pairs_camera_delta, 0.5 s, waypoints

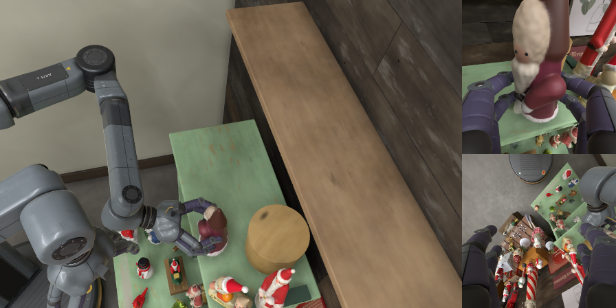R -261 247 773, -8 54 84, 49 -71 51, 151, tips 22 -87 176, 22 87 176, -22 87 176, -22 -87 176. L -49 211 1108, 88 24 42, 3 84 -54, 54, tips 22 36 175, 22 -37 175, -22 -45 176, -22 43 175. Camera 2235, 8 -54 -84

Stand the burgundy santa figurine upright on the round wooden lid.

R: position x=-1 y=+0 z=+0 | L: position x=+44 y=-60 z=-92 rotation rx=-0.7 ry=-0.1 rz=+0.0 grip=-15 thumb thumb_x=+0 thumb_y=-18 thumb_z=-5 index index_x=+0 index_y=+32 index_z=-9 middle middle_x=+0 middle_y=+24 middle_z=-5 ring ring_x=+0 ring_y=-31 ring_z=-7
